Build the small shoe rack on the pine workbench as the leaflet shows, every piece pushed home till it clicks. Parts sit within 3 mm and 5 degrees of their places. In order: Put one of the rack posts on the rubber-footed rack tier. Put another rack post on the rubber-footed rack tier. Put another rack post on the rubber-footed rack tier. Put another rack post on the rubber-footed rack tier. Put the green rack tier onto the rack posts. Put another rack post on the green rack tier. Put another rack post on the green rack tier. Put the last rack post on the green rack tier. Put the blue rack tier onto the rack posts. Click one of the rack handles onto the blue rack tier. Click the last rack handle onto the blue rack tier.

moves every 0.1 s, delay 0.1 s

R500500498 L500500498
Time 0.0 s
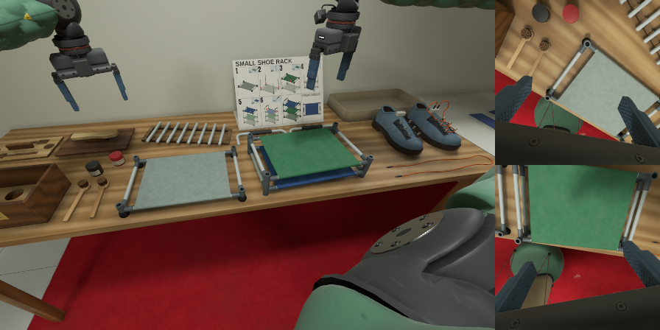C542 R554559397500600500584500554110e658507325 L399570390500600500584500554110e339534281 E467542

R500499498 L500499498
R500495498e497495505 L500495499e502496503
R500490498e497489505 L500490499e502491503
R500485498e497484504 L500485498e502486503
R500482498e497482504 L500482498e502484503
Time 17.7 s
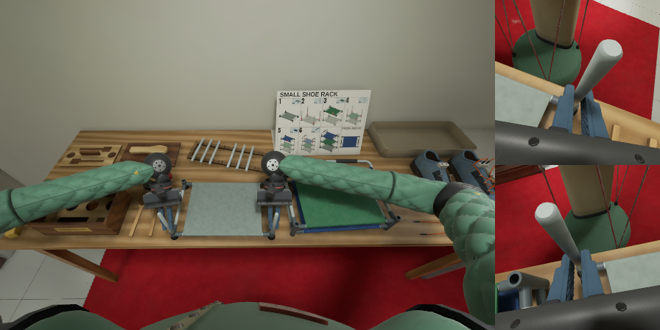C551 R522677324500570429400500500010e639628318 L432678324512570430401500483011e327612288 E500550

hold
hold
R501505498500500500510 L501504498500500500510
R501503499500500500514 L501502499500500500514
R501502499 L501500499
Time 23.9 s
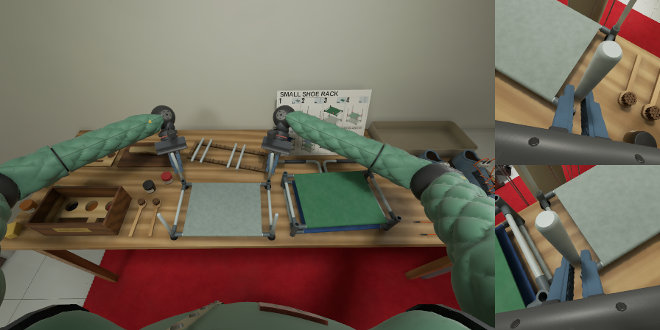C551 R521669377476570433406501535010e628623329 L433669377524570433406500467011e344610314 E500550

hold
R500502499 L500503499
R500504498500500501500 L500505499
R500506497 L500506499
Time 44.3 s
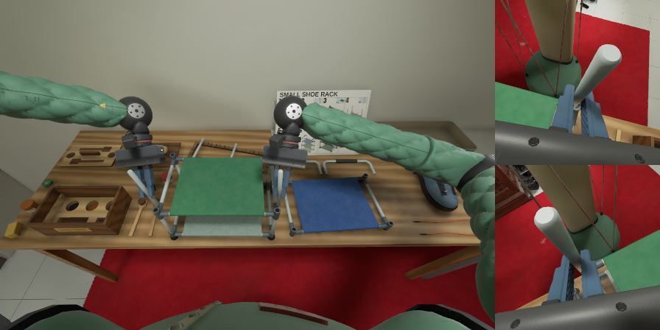C551 R521627324487571431403506524010e646609324 L432627325512570429401506489011e328530310 E500550

L501502497e499505500
hold
hold
hold
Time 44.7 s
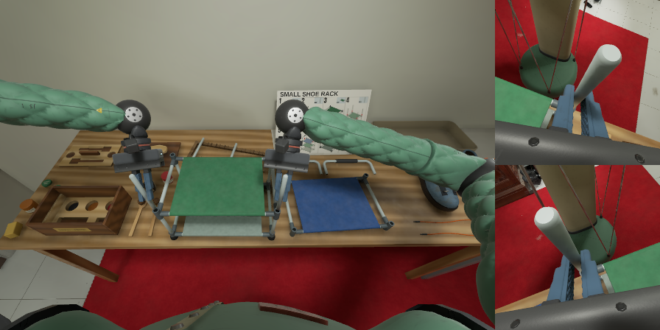C551 R521628322488571430402500518010e646611323 L432628323512570430402500483011e326533307 E500550

hold
R500502499 L501502499
R500504500 L501504499
R501506500501500501500 L501505499e500508503
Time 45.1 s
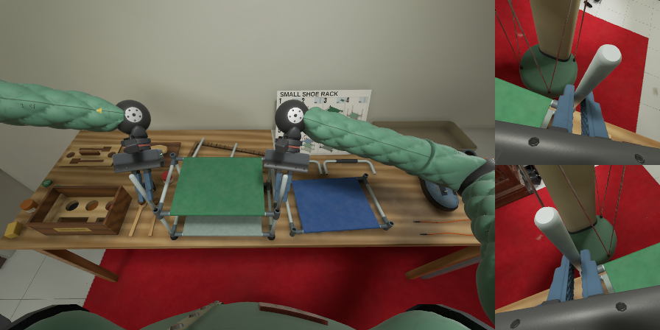C551 R521628322488571430402500518010e646611323 L432628323512571430401500483011e326533308 E500550

R501507499 L500506499e499510502
R501507498 L500506498e501509503
R500507499 L501506498e502507504
R501506500 L501506499e502508504
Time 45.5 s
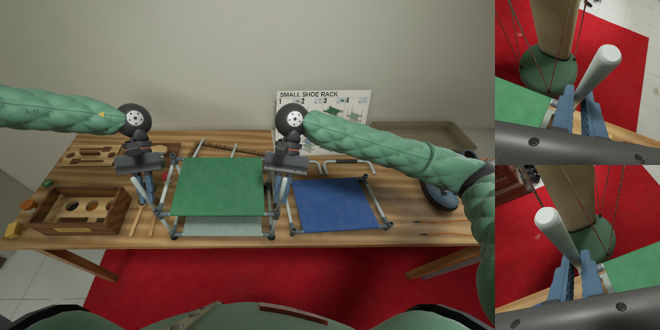C551 R521631322487571431402499518010e646612322 L432631323512570430401500483011e326536307 E500550

R501506499 L501506499e502508504
R501507499 L501507498e502508504
R500507499 L501506499501500500500e501507503
R500506499 L501506499e501507503
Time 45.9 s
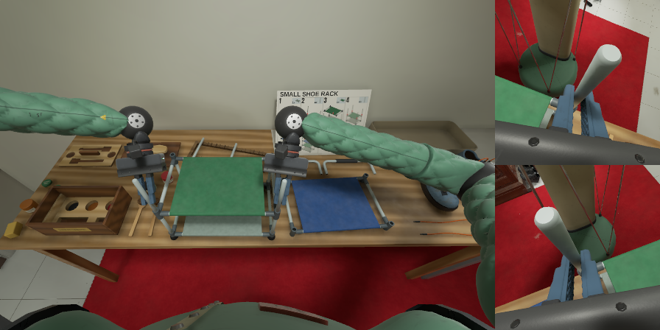C551 R521633322487571431402499518010e646613321 L432633323512570430401500483011e325539308 E500550

R501506498 L501507498e501508503
R501507498 L501507498e501507503
R501507498 L501506499e501507503
R500507498 L501506498e500508502
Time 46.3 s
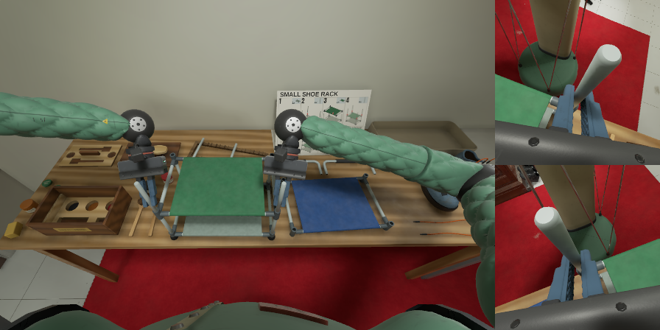C551 R521635322487571431402499518010e647614321 L432635323512571431401500483011e325542308 E500550

R500507498 L501507498e502509503
hold
L501506498
hold
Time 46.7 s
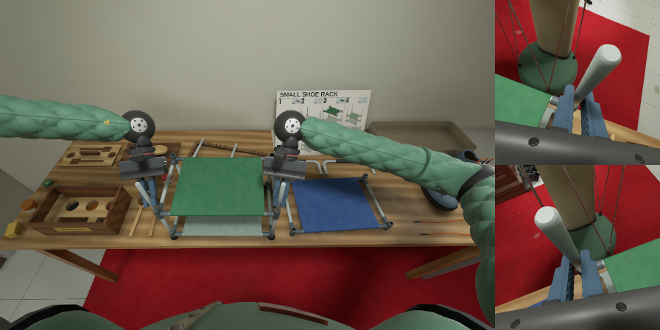C551 R521636323487571431402500518010e646614321 L432636323512571430401500483011e325544308 E500550

hold
R500503498500500500510 L501504498500500500510
R500501499500500500514 L501501499500500500515e499507500
hold
R501499499
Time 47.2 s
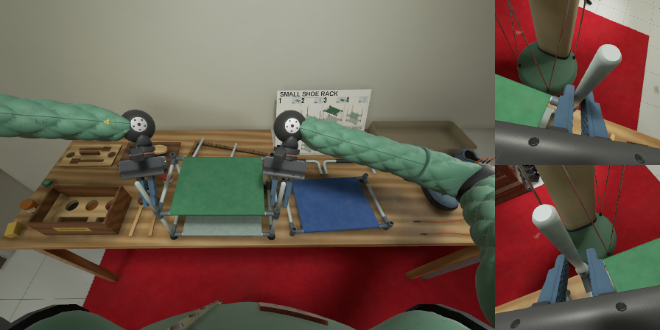C551 R521636323487571431402500518024e646614321 L432636323511571430401500483012e324545307 E500550

hold
R502500499 L501499499
R502498505 L500498505
R502496513 L498496514500500499500
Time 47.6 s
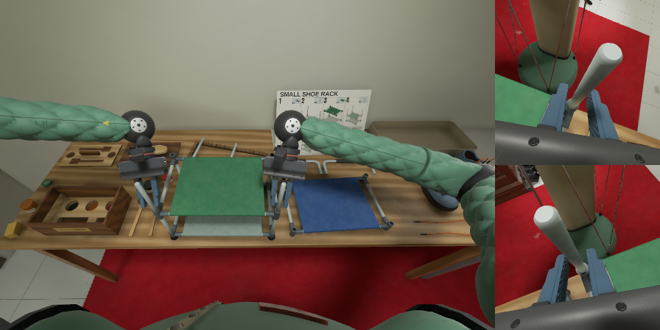C551 R521636322487571431402500518024e646614321 L432636323512571430401500483026e324546307 E500550

R502494527500503497500 L497493529500503497500
R501493538499506494504 L497491541500507493494
R495495545497513487500 L499494549500515485500e519501527
R488500547496520481500e478487527 L502498551499522477500e522507532
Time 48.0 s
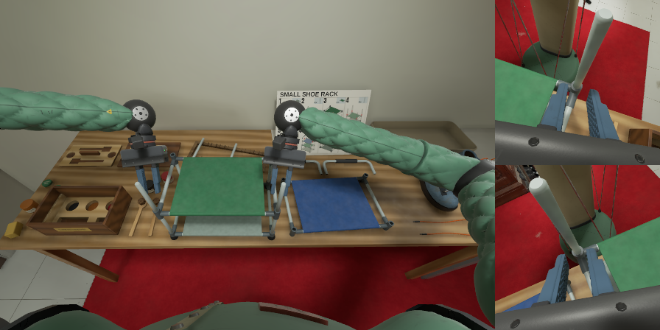C551 R522633333487571431402504522024e644611324 L431633334512570430401505488026e326545310 E500550

R481504547495526475500e472485530 L504502551499528471500e526514534
R477506546495529471500 L505503550500531468500e527518535
R475508544495530470500 L505505549500533467500e530520536
R475508544495531470500 L505505549499533467500e534521538
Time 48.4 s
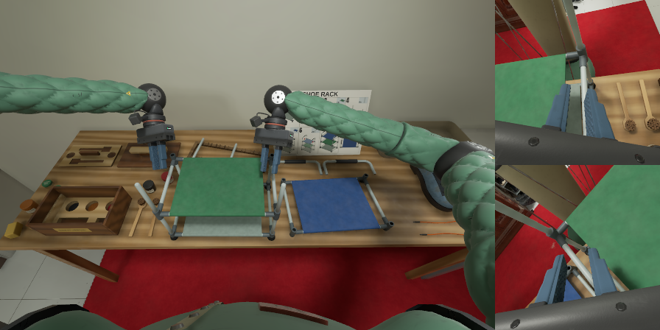C551 R514635353487570430422537551028e634606335 L432633356511565424412542523020e335550322 E500550

R475508546495532470500 L506506550499533467500
R475510545495531470500 L505509549500532467500
R476511544494531470500 L504514546500533467500
R476517542494531470500e460487524 L504523543500534467500e541529531
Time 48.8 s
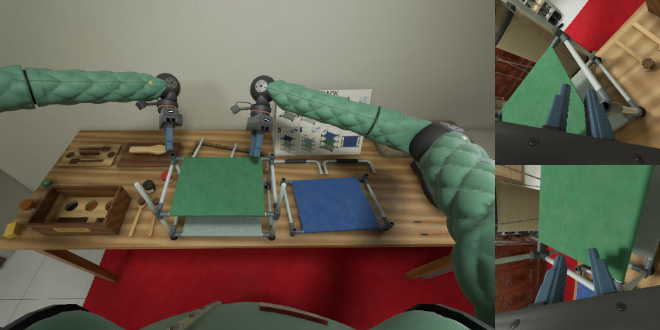C551 R504637372486570430473566570028e620600346 L433635377504560420460574553020e348559335 E500550

R478524539495531470500 L504532539499534467500e543532530
R480532536495532469500 L503538537499534466500e543534527
R483538532495532470500 L503542534500533467500e541535522
R484541530495531470500 L503542533500533467500e541533519
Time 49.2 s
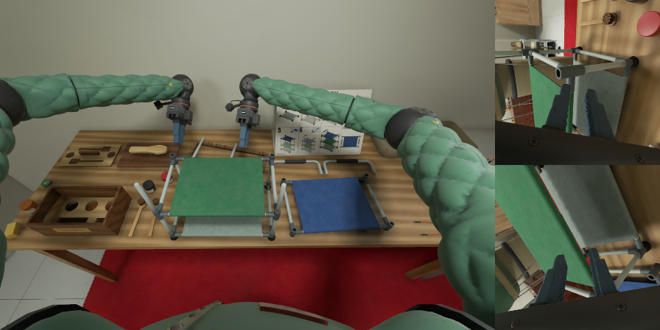C551 R494646389485569429535570562028e605596354 L435647394494559419526579555020e363571345 E500550

R484543529494531470500 L503543533500534466500e544532519
R485544528495531470500 L503542534500533467500e546529519
R486543527495530470500 L503542534500532468500
R486542526495529471500 L503542533501532469500
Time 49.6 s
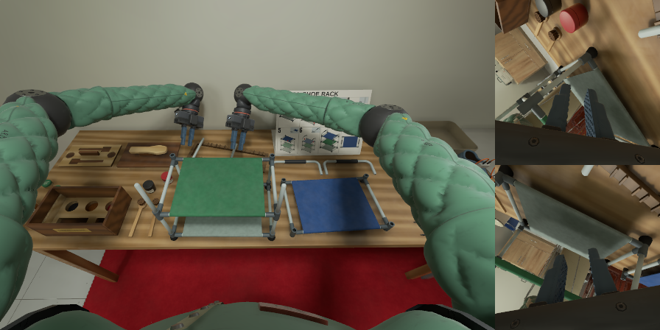C551 R488664402484569430583548529028e590597359 L436664408487562423580553529020e378583352 E500550

R485540525495529472500 L503540532501531470500e550516516
R487537522496526475500 L503535528501528473500e549512516
R490529517497520481500 L503526523501522479500
R495520510499513488500 L502518514501514486500
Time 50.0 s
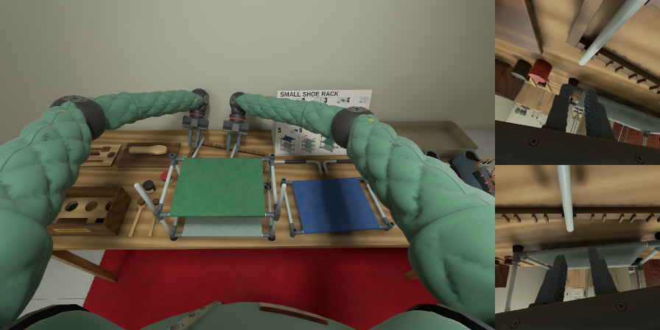C551 R482680413484570430599512489028e571601360 L437680422484568429599513490020e394590357 E500550

R498509504500506494500 L501508506501507493500
hold
hold
R501501498
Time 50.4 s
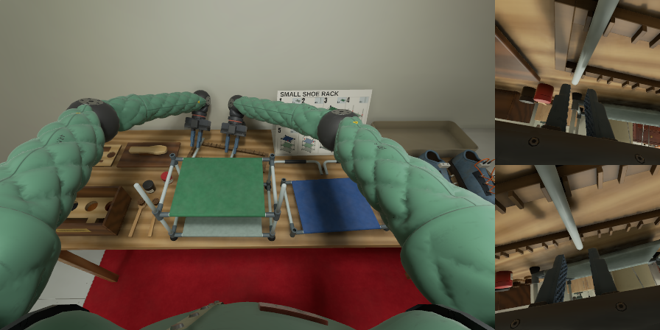C551 R480685416484570431597500477028e564602360 L438685426484571431597499477020e399592358 E500550

hold
hold
hold
R501500498
hold
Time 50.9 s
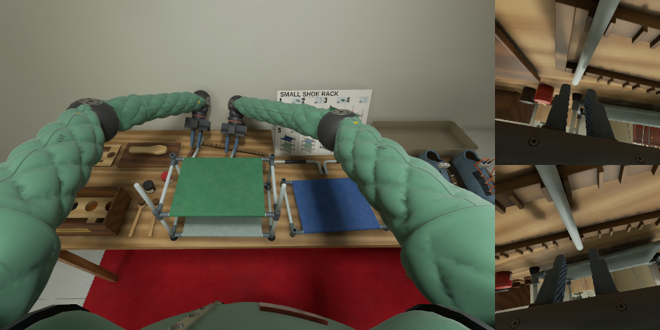C551 R480685416484571431597500477028e564602360 L437685426484571431597500477020e399592358 E500550

hold
R501505498 L501505498
R501511498 L501511498
R502518498 L501518498
R502521499 L500521499
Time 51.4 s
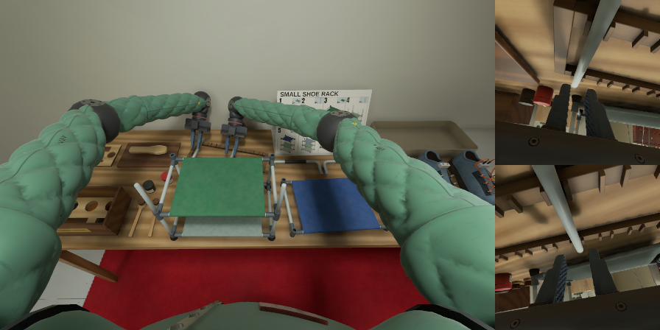C551 R480687415484571431597500477028e563604360 L437687426484571431597500477020e400593358 E500550

R502520499 L501520499
R501515499500500500472 L501514499500501500481
R501508499 L501508498
hold
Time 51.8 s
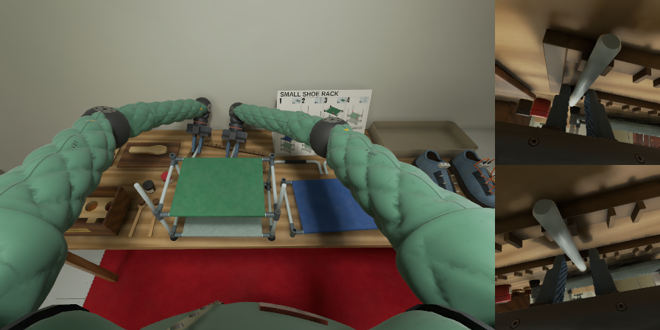C551 R480695416484570431597500477028e558608358 L437695426484570431597500477011e405598357 E500550

hold
R502499498 L501501498
R501496498e491496501 L501497498
R502490498501500501500 L501491497501498502500
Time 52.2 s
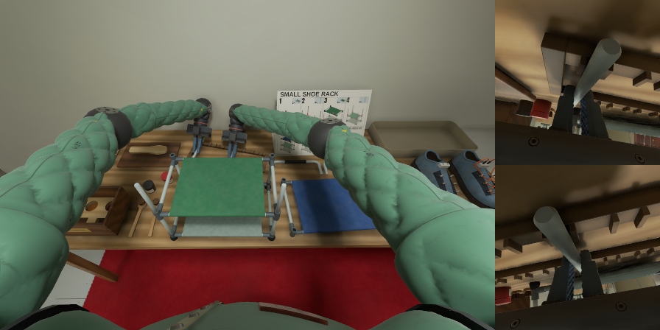C551 R480695416484570431597500477010e558608358 L437695426483570431597500476011e406598358 E500550

R503480497502496504500 L500480494500494507500
R507472493503491509500 L500470490500488512500
R512467489504484516500 L499465484499480520500e492481503
R516464485506477522500 L499462479498473528500e495468507
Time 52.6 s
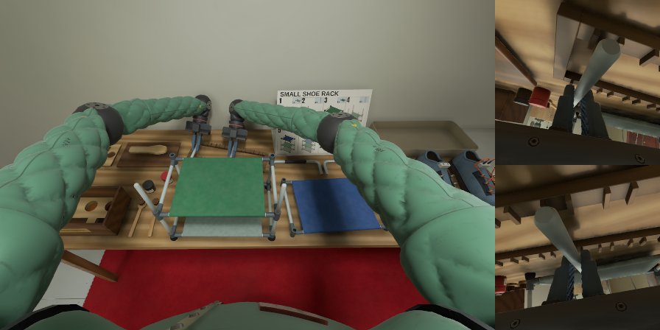C551 R481688414484571432598506483010e566604359 L437688424483569430598509484011e400594357 E500550

R518462484507473526500 L498462476498468532500e494462508
R518464482507472527500 L499462477498468533500
R519464482508471528500 L498463476498467534500
R519463482508471528500e534492495 L499463476497466534500
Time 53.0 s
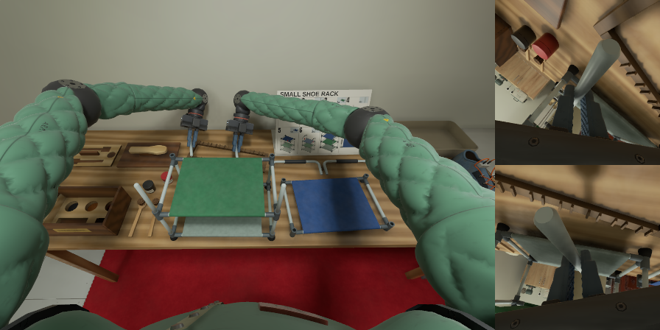C551 R488673408483573433590539520010e584599359 L436673415486561422584549523011e391579358 E500550

R519463482508471527500 L498464476498466534500
R518462482508471528500 L499463476498466534500e480475495
R519463482508470528500 L500463476498466534500e479470493
R519463482507471527500 L500464477497466534500e480469492
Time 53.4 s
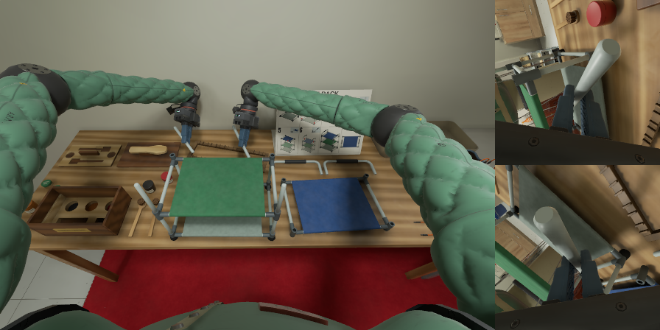C551 R495658401482574436552563557010e601596356 L435658406496555416534579551011e380568355 E500550

R518464482507471527500 L499465478497467534500
R517465483507472527500 L499466479498468533500e477473487
R518464482507472527500 L499466479498468533500
R519464481508472527500 L499466479498467533500
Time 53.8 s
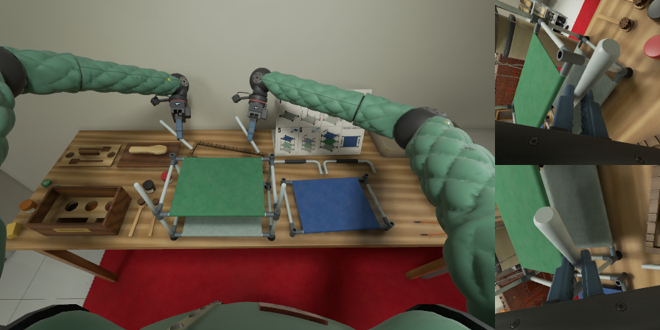C551 R502643394479574436498565576010e613595351 L435643397510554416470582549011e368553349 E500550

R520468480508471527500e520501490 L499467478498467534500
R522471479508471527500e520502489 L499468477498467534500
R524479477508471527500e521507486 L498475476498467534500
R525488476507472527500e521512483 L498483475498469532500e481479480
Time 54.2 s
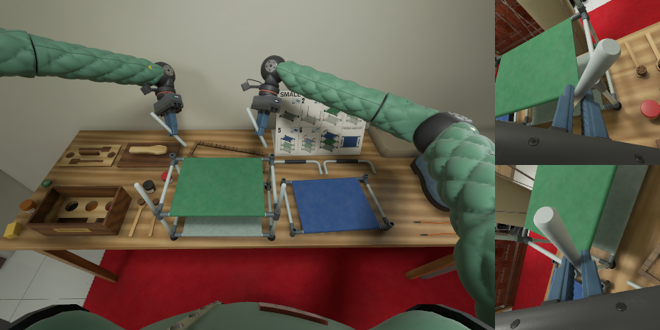C551 R510629387477573436445544571010e624595346 L434630388521560422418554520011e357537340 E500550

R524498477507473526500e519515482 L497494476498470531500e476498479
R519504481506476523500e515509486 L497503479499473528500e476514482
R513508486505481518500e512497493 L497507485499478523500e483519488
R507506493503487512500e506494499 L499507492499486515500e490519495
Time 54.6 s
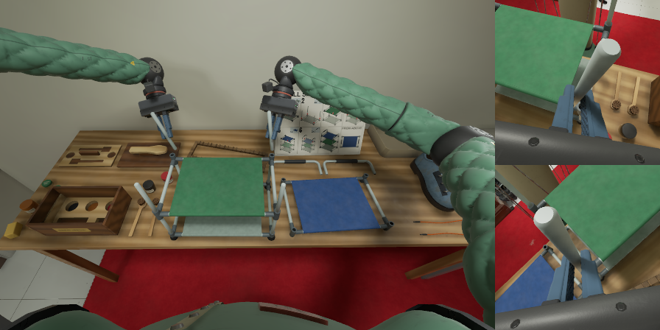C551 R519626378475571435412512546010e633599339 L433626379524568431403514480011e346533331 E500550

R504504497502493506500 L500505497499493507500e497514500
hold
L501500498500499501500
L501500498
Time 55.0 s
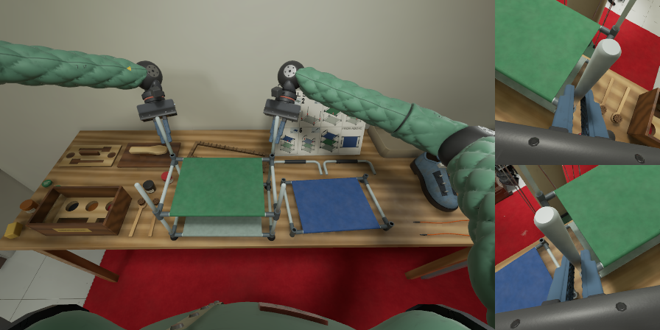C551 R521628376476571434406500535010e636598337 L433629377524571433406500467011e342538328 E500550

hold
hold
Le508495507
Le513482509
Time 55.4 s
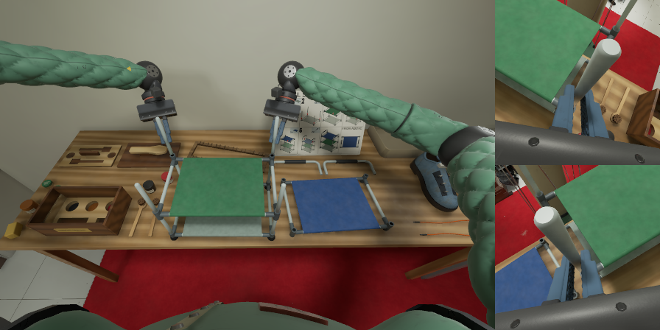C551 R521628376476571434406500535010e636598338 L433628377523571433406500467011e342538328 E500550

Le517476511
Le518475511
Le519478512
Le519478511
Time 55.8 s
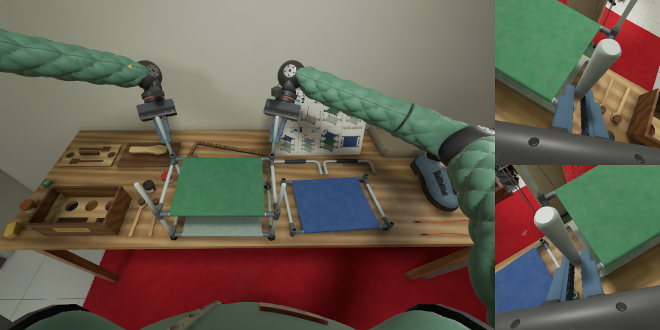C551 R521628376476571434406500535010e636598338 L433628377524571433406500467011e346528330 E500550

hold
hold
hold
hold
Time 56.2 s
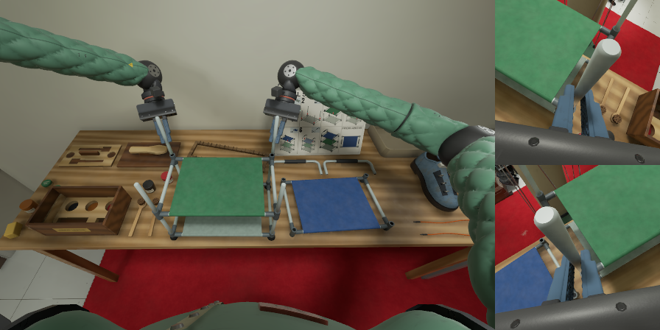C551 R521628376476571434406500535010e636598338 L432628377523571433406500467011e350522331 E500550

R501503499 L500502500
R501505499 L500504501501500500500
R501506500501500501500 L500505501e501509504
R500506500 L500505500e500512504
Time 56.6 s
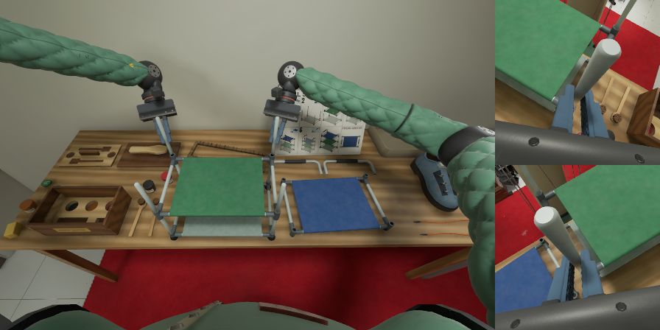C551 R521629376476571434406500535010e636598337 L432629378523571434406500467011e350522332 E500550

R500507499 L500506499e501513505
R500507498 L500506499e502511505
R501506499 L500506499e502511505
R501506499 L500506499e502511505
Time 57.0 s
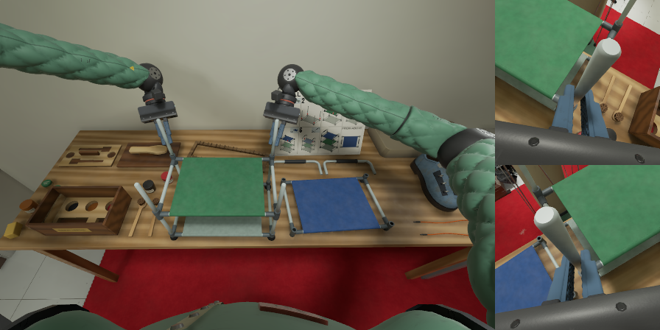C551 R521631377475571434406499535010e636599337 L432631378523571434406500467011e349526332 E500550

R500507499 L501507499e502511505
R500507498 L501506499e502511505
R501506498 L501506499e503509505
R501506498 L501506498e502510504
